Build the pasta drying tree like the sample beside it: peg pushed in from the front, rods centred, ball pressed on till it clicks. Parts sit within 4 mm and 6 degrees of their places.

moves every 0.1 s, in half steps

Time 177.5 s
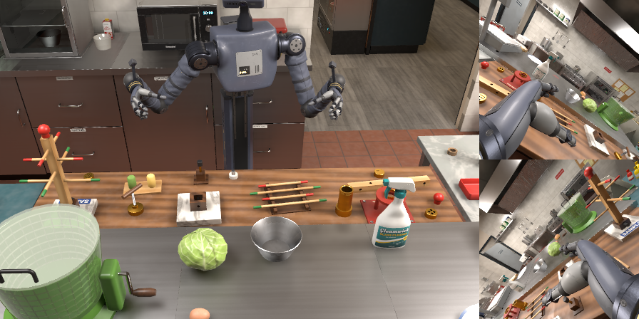C535 R406701641586513451451502413096t515488623i521606624m504606625r487607622l472604602e391753740 L569713648421522443444512582096t515512623i521394624m504394625r487393622l472396602e576767746

hold
Rm500498500
Ri498500500m500481499r500489501l500498501
Ri496500500m500456485r500458494l502476507
Ri495500500m502445462r502437467l506446496
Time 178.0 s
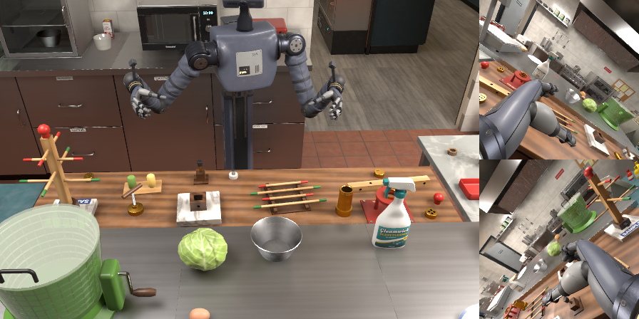C535 R406701641586513451450502413085t515488623i518605624m504571617r487576620l473588608e391753740 L570713648421522443444512582096t515512623i521394624m504394625r487393622l472396602e576767746

Rm502460457r503450448l507439468
Ri498500500m502483470l505462455
Rm501496487l501489465
Rm500499494l500501487
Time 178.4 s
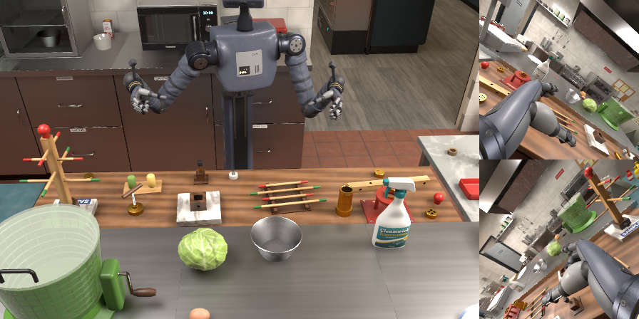C535 R406701641586513451450502413071t515488623i515605624m506544578r490539571l478538564e391753740 L570713648421522443444511582096t515512623i521394624m504394625r487393622l472396602e576767746

Rt500501500i500499500m500500495r500501495l500502494
R502500500502502498500t500509501i500491501 L502500500
R502498498505504495500t500513501i500488501 L504502501500500498500
R505496497512506490500t500515501i500485501 L508502503503500496500
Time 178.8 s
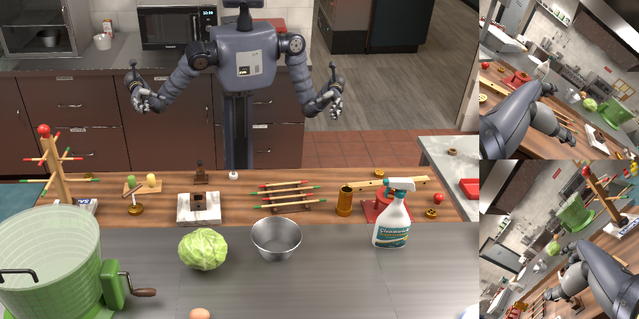C535 R406700641586512450449506414055t515498624i516594625m506544574r490540566l478539560e391753740 L570713648421523443444512582096t515512623i521394624m504394625r487393622l472396602e577767746

R509496497519510483500t500513500i500486500 L511504506505500497500
R511496496524514479500t500513500i500487500 L515504506505500495500
R511494496526514478500t500513500i500488500 L515506506505498495500
R513494496526514478500t500503500i500497500 L515504504503498494500
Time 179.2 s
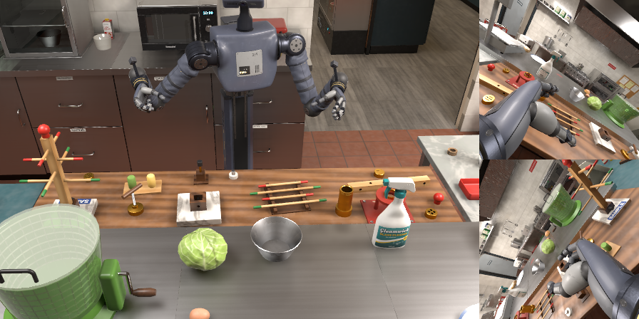C535 R408699640582508443444530423031t515514624i516578625m506544574r490540566l479539560e387750740 L573714650422528443444511582096t515512623i521394624m504394625r487393622l472396602e580766747

R511496496526514478500t500509499i500491499m500500499r500500499l500500499 L515504504503500494500
R511494494526514478500t500501500i500496500m500500501 L515506504505500495500
R511494494528514478500t500503500m500500501 L515506506505500495500
R511494496528514478500t500502500i500498500m500500501 L515506506505500493500
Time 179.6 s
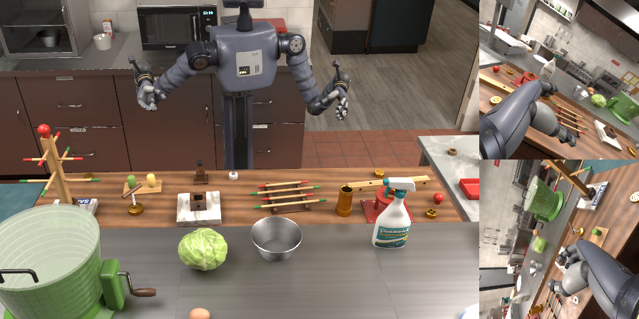C535 R411698638576507436443554438026t515517624i516574625m506544575r490540566l478540559e381744737 L577716651424533444444511582096t515512623i521394624m504394625r487393622l472396602e584765748

R511494496526514478500t501516497i501485497m500500497r500500498l501500499 L515506504505500493500
R513494494526516478500t500502500i499500500m500500499r500500501l501500501 L515504504505500495500
R513494494526516478500t500507499i500495499m500500499r499500500l501500500 L515504506505500495500
R513496496526514478500t499494501i499508501m500500502r500500501l500500501 L513506506503498494500
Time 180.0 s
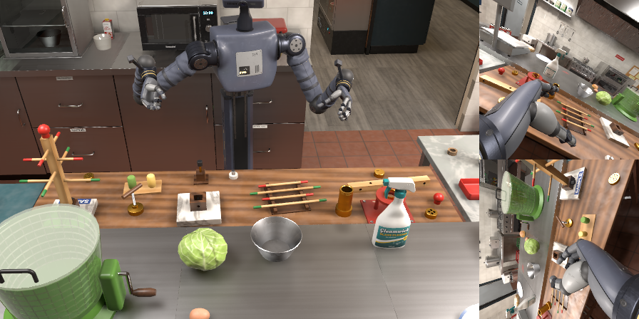C535 R413697637570507429448574457015t515525623i516567624m506543573r490540566l479540559e376737731 L580717652426539446445510583096t515512623i521394624m504394625r487393622l472396602e587763749

R513498496526514476500m500500501 L514506504503498494500
R511498496524514475500 L515506504505500495500
R513500496524516475500 L515506504505500495500
R515502496524516475500 L515506506505500495500
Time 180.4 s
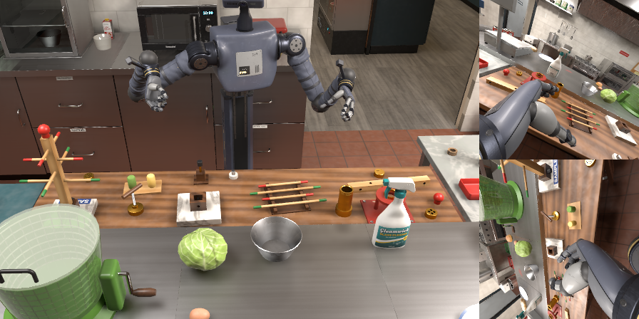C535 R416697636562509422460589478023t515521624i515573625m506543574r490540566l479540560e371730726 L583719653428543446445510583096t515512623i521394624m504394625r487393622l472396602e590762750

R513506496524516477500 L515506506505500493500
R512508498524516475500 L515504506505500493500
R514508498522516475500 L515504504505498495500
R517510497522516475500 L515506504505498495500
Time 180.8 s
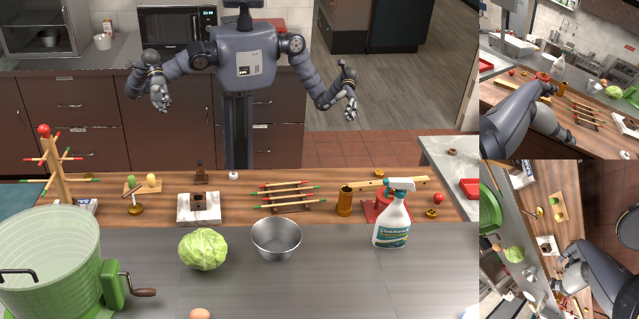C535 R418699635554512417476597498023t515521624i515573625m506543574r490540566l479540560e369724722 L587720654430549448444509583096t515512623i521394624m504394625r487393622l472396602e593760751

R517512497522516475500 L515506506503500494500
R514514498522516475500 L515506506503500494500
R514516500522516475500 L515506504505500495500
R516518499520516475500 L514506504505500495500
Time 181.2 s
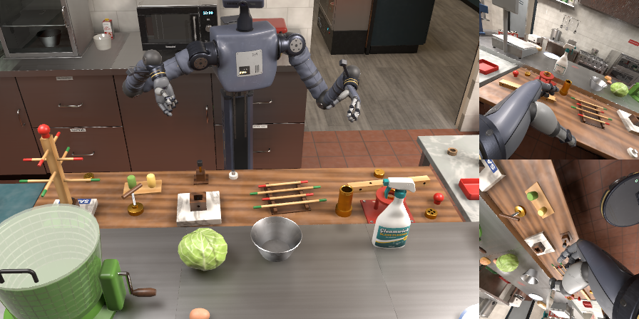C535 R421702634546517413496598517023t515521624i515573625m506543574r490540566l479540560e368721719 L590722655432553449445509583096t515512623i521394624m504394625r487393622l472396602e596759753

R518520499520516475500 L514504504505500495500
R516520499520518475500e496486497 L515506506505500493500
R516522501520518475500 L515506506505498493500
R518524501520518475500 L515506506505498495500
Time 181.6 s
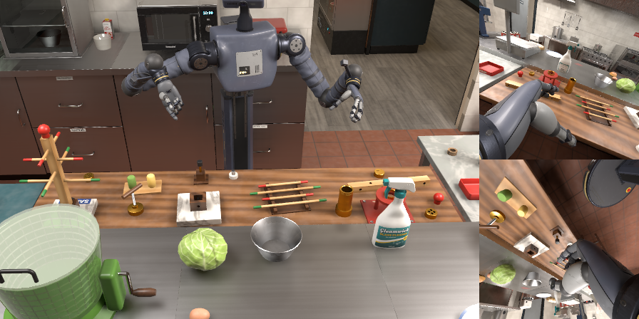C535 R425708634538522410518593531023t515521624i515573625m506543574r490540566l479540560e367719719 L594723657436559451445509583096t515512623i521394624m504394625r487393622l472396602e599757754

R518526501520518475500 L515504504503500494500
R518526499520518475500 L515506504503500494500
R516528501520518475500 L515506504505500495500
R518530501520518475500 L515506506505500495500
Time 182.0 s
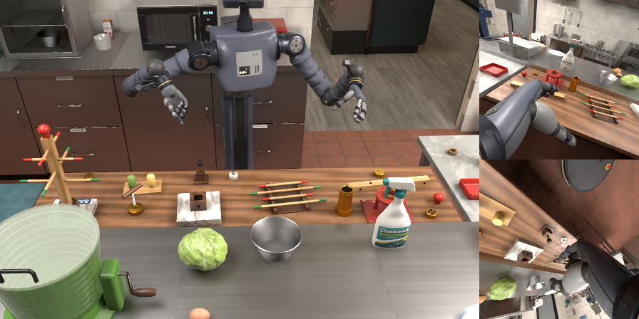C535 R429714633530530409541582540023t515521624i515573625m506543574r490540566l479540560e368719719 L597724658438563453445508583096t515512623i521394624m504394625r487393622l472396602e601756755

R518532501520518475500 L513506506505500495500
R518532501520518475500 L514506504505498493500
R518532501520518475500 L515504504505498493500
R520534501518518475500 L515504506505500495500
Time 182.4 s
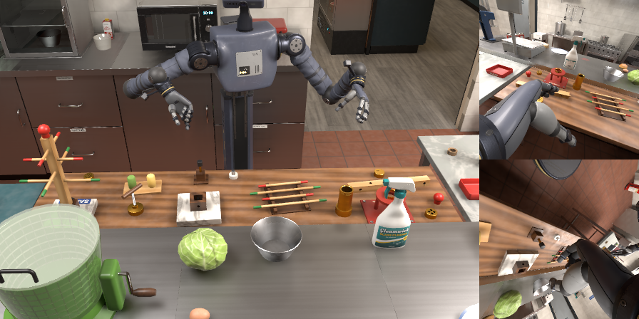C535 R433722633524539411562565544023t515521624i515573625m506543574r490540566l479540560e368722719 L601726659442567455445508583096t515512623i521394624m504394625r487393622l472396602e604754756

R520534501518518475500 L513506506505500495500
R518534503520518475500 L514508504505500495500
R518534501520518475500e505512509 L515506504505500495500
R518534501520518475500 L515506504503500494500
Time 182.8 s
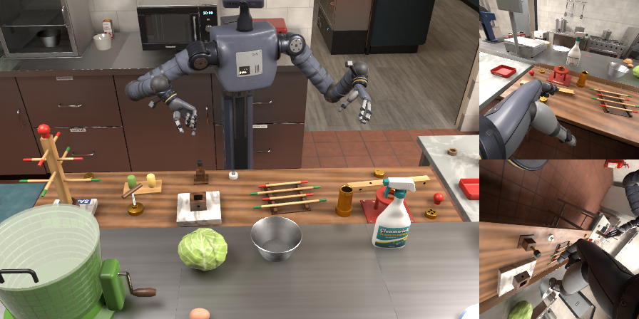C535 R437730634519548414579545543023t515521624i515573625m506543574r490540566l479540560e370726721 L604727660444571457445507583096t515512623i521394624m504394625r487393622l472396602e606752757

R518532501520518475500 L515506506503500494500e502498500
R518532501520518475500 L515506506505498495500
R516534499520518475500 L514504504505498493500
R516534499520516475500 L514504504505500493500
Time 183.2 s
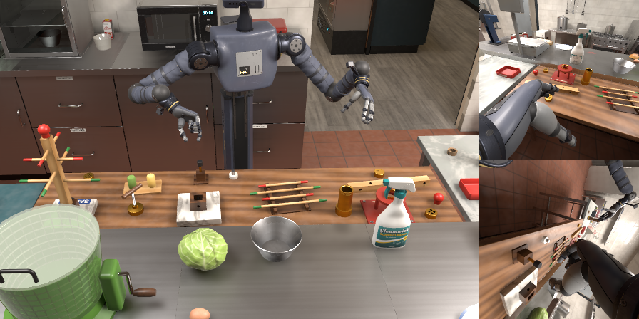C535 R440738634518557420591522536023t515521624i515573625m506543574r490540566l479540560e372730723 L608729661448575459445507583096t515512623i521394624m504394625r487393622l472396602e607751758

R518534499520516475500 L515506504505500495500
R517536495518516477500 L515506504505500495500
R516536490515514480500 L514506504
R514530486510510485500 L508504503503500496500
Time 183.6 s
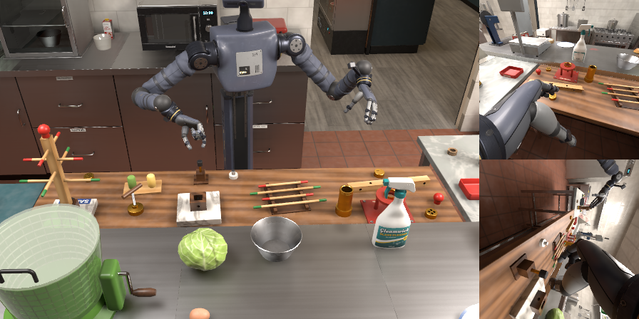C535 R444746632520564426596502527023t515521624i515573625m506543574r490540566l479540560e375736724 L611730662451578461445507583096t515512623i521394624m504394625r487393622l472396602e609750759

R509522483 L504502503
R504512488
L502500500
hold
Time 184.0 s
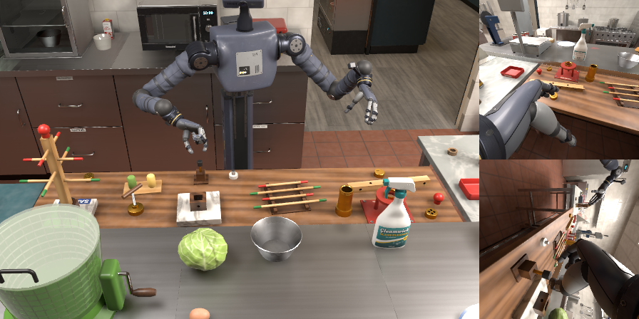C535 R445748630520564426597500526023t515521624i515573625m506543574r490540566l479540560e376737723 L611730663451579462445506583096t515512623i521394624m504394625r487393622l472396602e609750759

hold
R500502498
R500510488
R502518476
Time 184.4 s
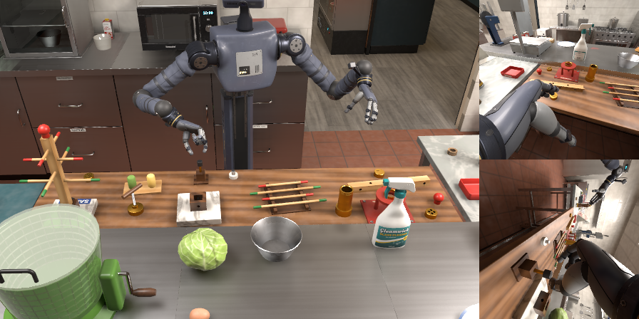C535 R445749629520564426597500526023t515521624i515573625m506543574r490540566l479540560e376737722 L611730663451579462445507583096t515512623i521394624m504394625r487393622l472396602e609749759

R505524468
R507526467
R506524473
R505518479
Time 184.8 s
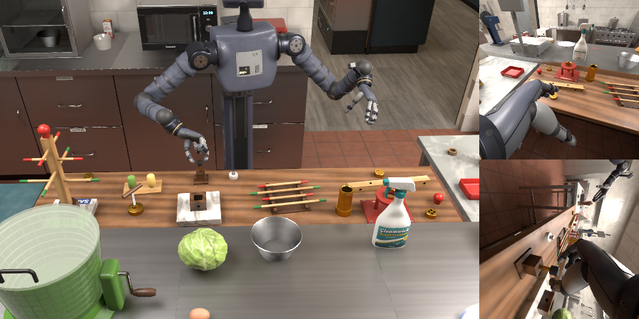C535 R447755622520564426597500526023t515521624i515573625m506543574r490540566l479540560e379739717 L611730663451579462445507583096t515512623i521394624m504394625r487393622l472396602e609749759

R504512486
R501508492
hold
hold
hold
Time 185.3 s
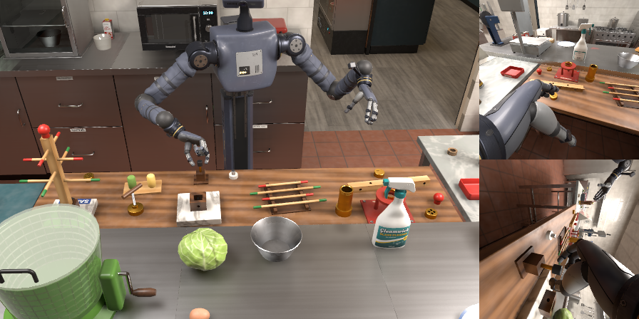C535 R447756620520564426597500526023t515521624i515573625m506543574r490540566l479540560e380739715 L611730663451579462445507583096t515512623i521394624m504394625r487393622l472396602e609750759

R502496498
R504494499
R504496499
hold
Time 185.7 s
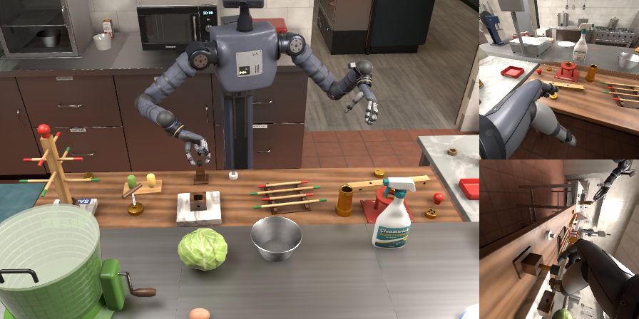C535 R448756620520564426597500526023t515521624i515573625m506543574r490540566l479540560e380739715 L611730663451579462445507583096t515512623i521394624m504394625r487393622l472396602e609750759

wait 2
Rt500504500i500496500
hold
Rt500504500
Rt500503500i500496500
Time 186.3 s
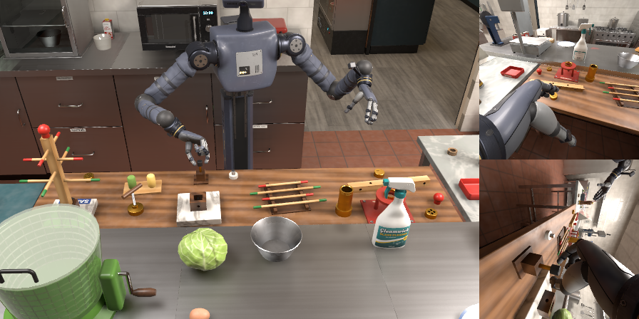C535 R448755620520564426597500526017t515524624i515570625m506543574r490540566l479540560e380739715 L611730663451579462445507583096t515512623i521394624m504394625r487393622l472396602e609750759

Rt500503500
Rt500503500i500496500
Rt500503500i500496500
Rt500503500
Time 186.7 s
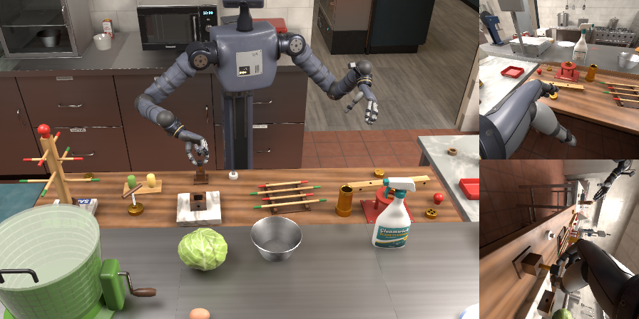C535 R448755620520564426597500526012t515527624i515566625m506543574r490540566l479540560e380739715 L611730663451579462445507583096t515512623i521394624m504394625r487393622l472396602e609750759

Rt500503500i500496500
Rt500503500i500496500
Rt500503500i500496500
Ri500497499
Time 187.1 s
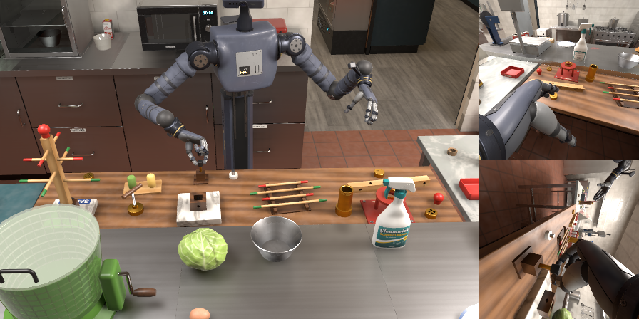C535 R448755620520564426597500526009t515529624i515563626m506543574r490540566l479540560e380739715 L611730663451579462445507583096t515512623i521394624m504394625r487393622l472396602e609750759

Rt501509497i501491497m500500498r500500498l500500498
Rt502516495i503485495m500500497r500500497
Rm500500497l501500497
Rt501516495i502484495m500500497r500500497
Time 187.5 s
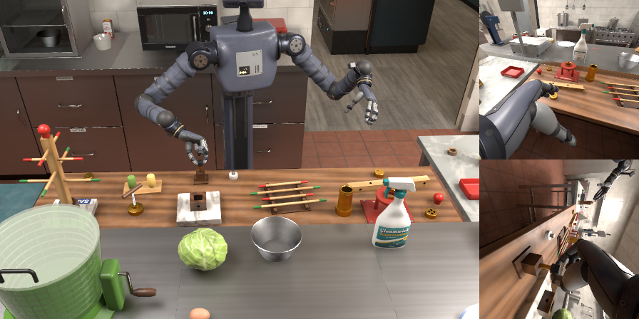C535 R448755620520564426597500526007t515531624i516562625m506544571r490540563l479540557e380739715 L611730663451579462445507583096t515512623i521394624m504394625r487393622l472396602e609750759

Rm500500497r500500497l501501498
Rm500500497r500500497l500500498
Rm500500497r500500497l500500498
hold
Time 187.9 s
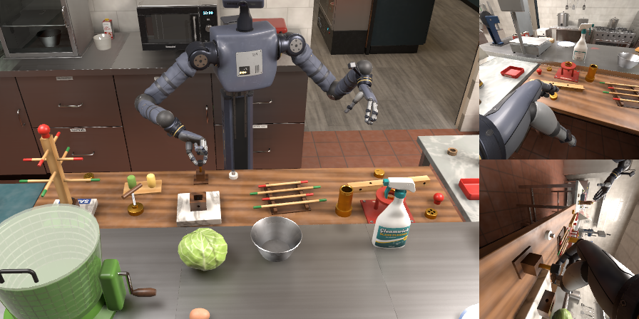C535 R448755620520564426597500526007t515531624i515562625m506544567r490540559l479540554e380739715 L611730663451579462445507583096t515512623i521394624m504394625r487393622l472396602e609750759

Rm500500497r500501497l500501498 Li501500500r500508501l500501501
Li502500500m501500500r500538496l502520507
Rm500500497l500501498 Lm502500500r502563471l505552498
Li502500500r502553451l507562471
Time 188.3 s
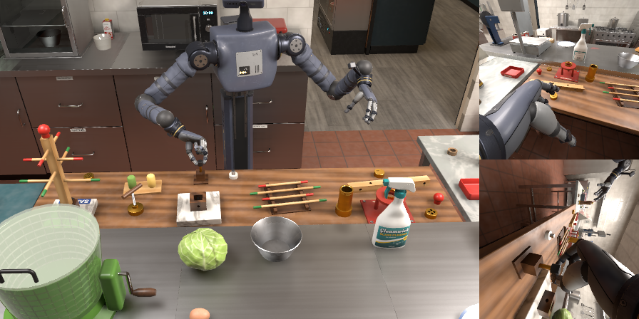C535 R448755620520564426597500526007t515531624i515562625m507544564r491541557l479541552e380739715 L611730663451579462445507583096t515512623i523395624m505394625r488448605l475436607e609750759

Rm500501498r499501499l500501498 Lr502525452l505540452
Ll502513464
Lr501500491l500500483
Rr500502499
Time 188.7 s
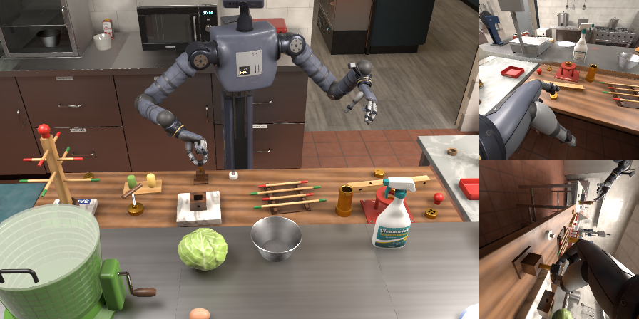C535 R448755620520564426597500526007t515531624i515562625m507545563r490542556l478542551e380739715 L611730663451579462445507583096t515512623i524395624m506394625r490460567l478462562e609750759

R500496500 Lr500500499l500499497
R500490500
R500480500
R500470500
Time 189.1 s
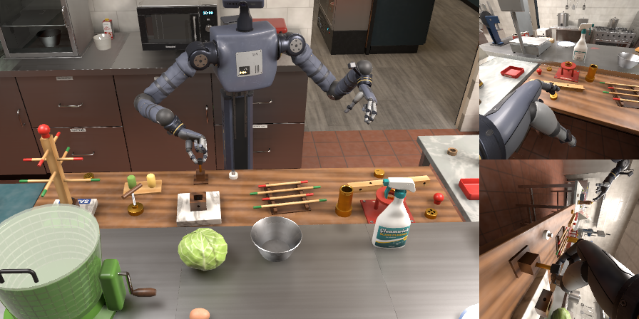C535 R448752620520564426597500526007t515531624i515562625m507545563r490543556l478542550e379738714 L611730663451579462445507583096t515512623i524395624m506394625r490460567l478461560e609750759

R500464500
R500460502
R500462500
R500466500
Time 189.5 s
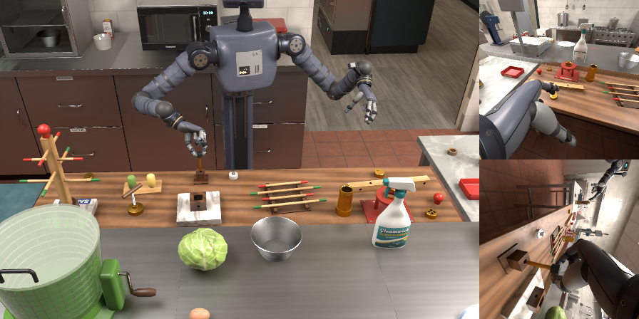C535 R448744620520564426597500526007t515531624i515562625m507545563r490543556l478542550e378735711 L611730663451579462445507583096t515512623i524395624m506394625r490460567l478461560e609750759

R500474500
R498482500
R500490500
R500496500
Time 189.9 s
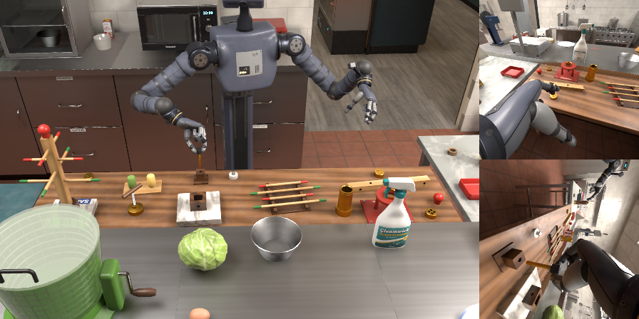C535 R448741620520564426597500526007t515531624i515562625m507545563r490543556l478542550e377733710 L611730663451579462445507583096t515512623i524395624m506394625r490460567l478461560e609750759

hold
hold
B500500497
B500500486
B500500471
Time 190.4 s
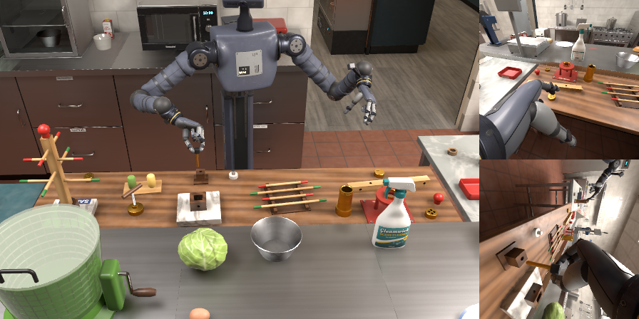C535 R445741621519564426597500525007t515531624i515562625m507545563r490543556l478542550e376733712 L610730661451579463446507584096t515512623i524395624m506394625r490460567l478461560e609750757

L496500499 B500500457
R496500501 B500500446
L496498497 B500500437
R498498502 B500500431
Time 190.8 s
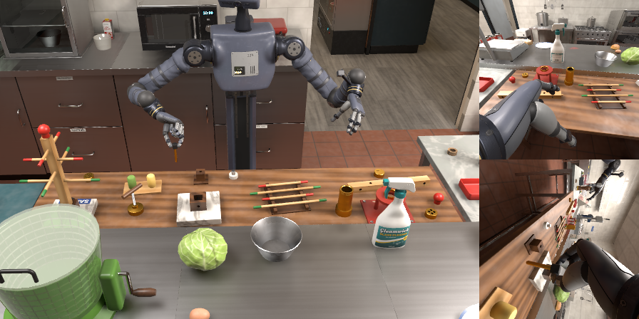C535 R419741632505564424600500506007t515531624i515562625m507545563r490543556l478542550e369733731 L588730641445579472463507593096t515512623i524395624m506394625r490460567l478461560e606750739

B500500429
B500500430
B500500433
B500500440
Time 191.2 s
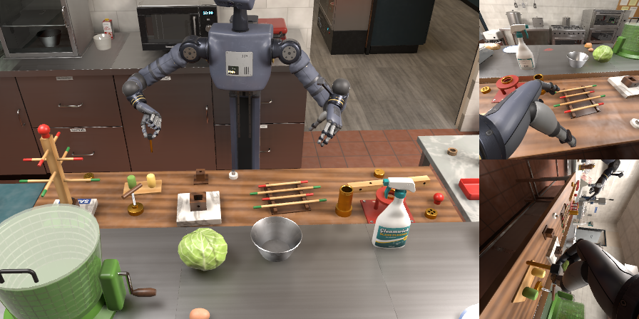C535 R393741651488564424599500485007t515531624i515562625m507545563r490543556l478542550e365733759 L559730623440579485484506598096t515512623i524395624m506394625r490460567l478461560e598749715

B500500450
R502500500 B500500463
L504500501 B500500477
R504500499 B500500491
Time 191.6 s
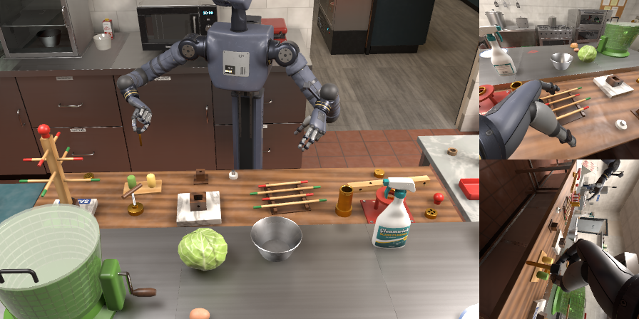C535 R382741662481564426597500475007t515531624i515562625m507545563r490543556l478542550e365733774 L545730617439579491493507600096t515512623i524395624m506394625r490460567l478461560e591749703

R505498497 L504502503
hold
R500500500 L502500500
L500498500
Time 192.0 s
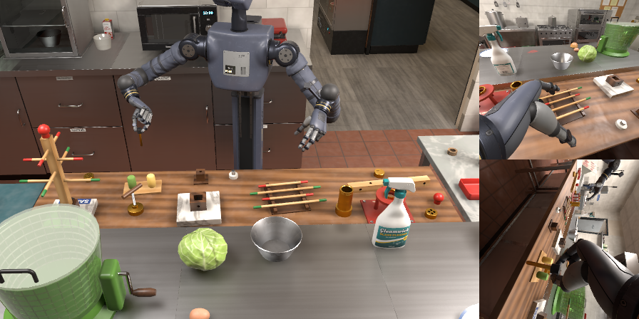C535 R382741661481564426597500475007t515531624i515562625m507545563r490543556l478542550e365733774 L546731618439579491493506600096t515512623i524395624m506394625r490460567l478461560e591750703

hold
hold
hold
L511504498501500494500t500492501i500511501m500508500
L523508494502500488500t500488501i500515501m500512500
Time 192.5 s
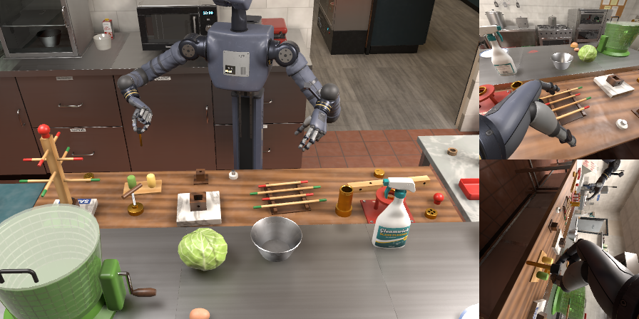C535 R382741661481564426597500475007t515531624i515562625m507545563r490543556l478542550e365733774 L547731618440580491493506600096t515510624i524398625m506396625r490460567l478461560e592749703

L544514491503498478500t500488501i500513500m500512500
L561522487505498470500t500488500i500511500m500512500
L569526485505498466500t500487500i500512500m500512500
L572526481504498462500t500488500i500511500m500512500
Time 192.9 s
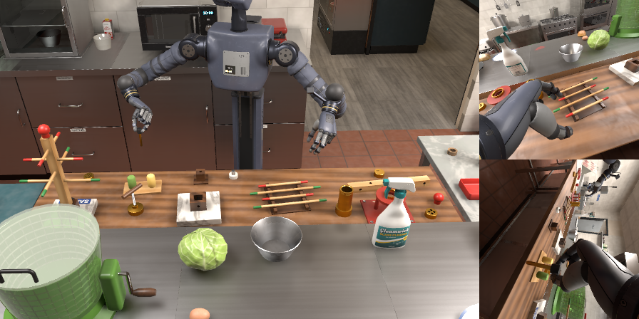C535 R382741661481564426597500475007t515531624i515562625m507545563r490543556l478542550e365733774 L559736615458590493493505600064t515494624i524416626m506413625r490460567l478461560e598743703

L572526481504498462500t500490500i500505500m500510500
L572526483506496462500t500496500i500503500m500505500
L572528483506496462500t500497500m500503500
L574528481504498462500i500503500r500500499
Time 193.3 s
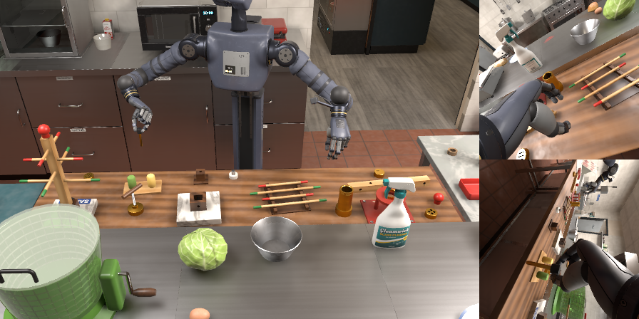C535 R382741661481564426597500475007t515531624i515562625m507545563r490543556l478542550e365733774 L576742611485599496492503600048t515485624i524422625m506422625r490460567l478461560e605735702

L572528481504498462500t500492499i499505499m500505499r500500497l501500498
L572528483506498462500t500499500i500499500m501500500r500499500l501500500
L572528483506498464500i500498500r500500501
L572530483504496464500l500500501
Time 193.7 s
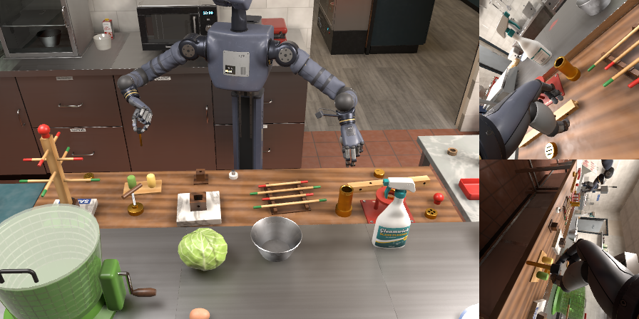C535 R382741661481564426597500475007t515531624i515562625m507545563r490543556l478542550e365733774 L594748607514599500491501600044t515482624i524423625m507423625r490460566l479461559e608729702

L572530483504496462500
L570530483504498462500
L572532481504498462500
L572532483506498464500
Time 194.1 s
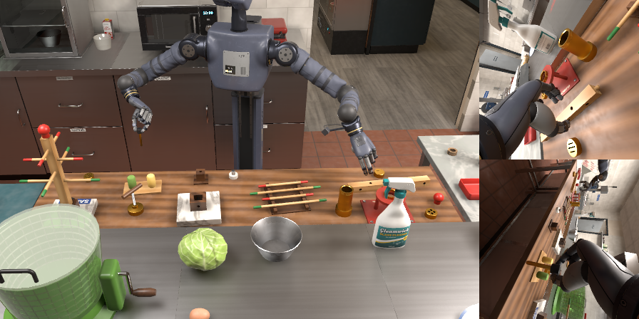C535 R382741661481564426597500475007t515531624i515562625m507545563r490543556l478542550e365733774 L611755603541591504489500599046t515483624i524423625m507422625r490460566l479461560e609727701

L565534486505498468500
L556534491502498476500
L537530496500500486500
L518520501
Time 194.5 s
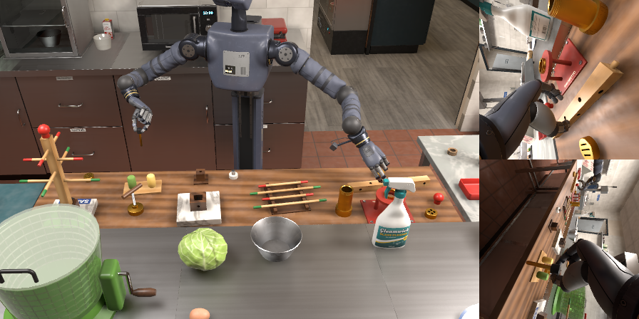C535 R382741661481564426597500475007t515531624i515562625m507545563r490543556l478542550e365733774 L624762600557582507488500599046t515483624i524423625m507422625r490460566l479461560e608727700

L506510501
L502502500
hold
hold
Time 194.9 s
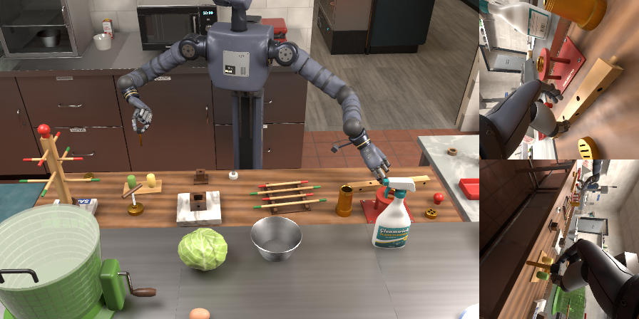C535 R382741661481564426597500475007t515531624i515562625m507545563r490543556l478542550e365733774 L625763601557582507488500599046t515483624i524423625m507422625r490460566l479461560e608728700

L508512501
L516524503
L520532503500500502500
L522532503
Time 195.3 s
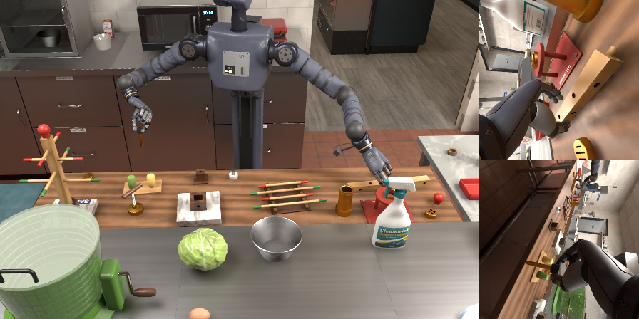C535 R382741661481564426597500475007t515531624i515562625m507545563r490543556l478542550e365733774 L627768601557582507488500599046t515483624i524423625m507422625r490460566l479461560e608728701

L520528503
L516522503
L510516502
L506510501
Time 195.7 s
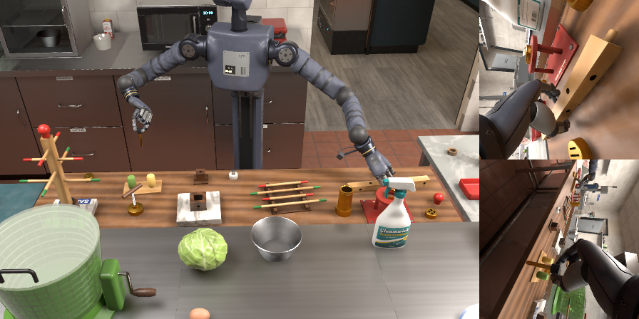C535 R382741661481564426597500475007t515531624i515562625m507545563r490543556l478542550e365733774 L631773601557582507488500599046t515483624i524423625m507422625r490460566l479461560e608730702

hold
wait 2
Lt500494500i500505500m500505500
hold
Li500505500m500505500
